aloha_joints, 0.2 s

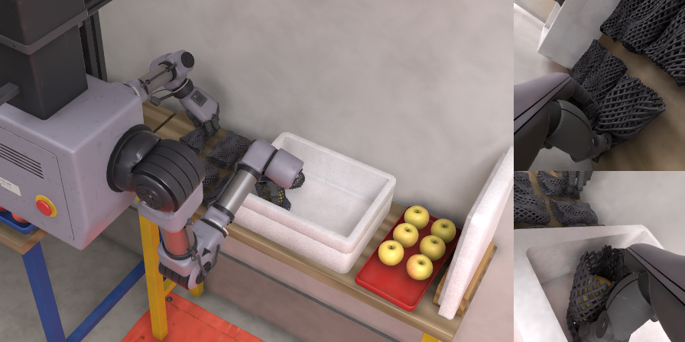R joints 8 -6 103 13 -79 -30, 506 -185 57, 0 0 -100, 86 51 0, 55, tips 15 10 124, 24 82 126, 5 78 125, -12 43 56, -28 40 51. L joints 48 -3 38 36 -75 -102, 649 130 27, 26 -1 -97, 5 100 0, 9, tips 15 -34 123, 21 -58 125, 5 -57 124, -11 -40 64, -27 -38 58. Torso joints 518. Base. Camera -650 -794 1376, 63 36 -69, 53 -85 3
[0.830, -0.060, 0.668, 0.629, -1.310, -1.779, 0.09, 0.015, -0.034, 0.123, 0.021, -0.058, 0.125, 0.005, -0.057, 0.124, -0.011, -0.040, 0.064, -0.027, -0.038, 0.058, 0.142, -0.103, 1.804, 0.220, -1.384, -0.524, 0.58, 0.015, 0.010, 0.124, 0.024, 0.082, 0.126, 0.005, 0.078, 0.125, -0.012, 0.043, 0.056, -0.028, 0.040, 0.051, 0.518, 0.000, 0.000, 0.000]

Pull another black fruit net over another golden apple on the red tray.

[0.830, -0.060, 0.667, 0.629, -1.310, -1.779, 0.00, 0.016, -0.041, 0.121, 0.021, -0.053, 0.123, 0.005, -0.054, 0.123, -0.011, -0.040, 0.062, -0.027, -0.038, 0.057, 0.143, -0.104, 1.805, 0.220, -1.385, -0.523, 0.42, 0.016, 0.022, 0.123, 0.023, 0.074, 0.125, 0.005, 0.073, 0.124, -0.012, 0.042, 0.057, -0.028, 0.040, 0.052, 0.518, 0.000, 0.000, 0.000]
